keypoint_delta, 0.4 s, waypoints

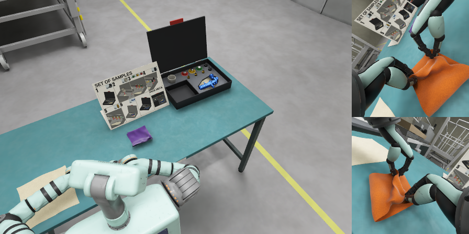R -340 1146 622, -30 94 -18, -68 -8 73, 0, tips 11 38 104, 14 46 106, 3 43 105. L -421 1141 610, 3 100 -2, -4 -2 -100, 0, tips 15 -37 102, 18 -49 105, 4 -46 104. Base. Camera 1180, 0 75 66, 100 0 0

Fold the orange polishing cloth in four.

R499501505501500502501500502t503517492i502485494m501494497 L498506505498500496499500505t499488495i499513495m500503498
